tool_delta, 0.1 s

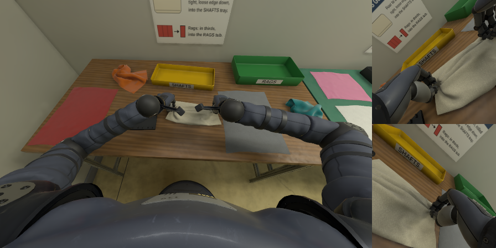R 141 486 378, 1 99 16, 8 -16 98, 0, tips 16 47 121, 20 59 126, 4 55 125, -13 52 122, -27 53 109. L -72 486 388, 4 99 15, -25 16 -95, 0, tips 16 -48 120, 20 -60 126, 4 -53 123, -13 -52 122, -27 -54 110. Base. Head 3 58. Camera 1351, 0 85 53, 100 0 0

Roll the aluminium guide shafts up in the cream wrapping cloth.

R500500500t503522489i500480492m501492497r500500500l500500500 L500500500t502480490i499520492m500504498l500500500 B500500500
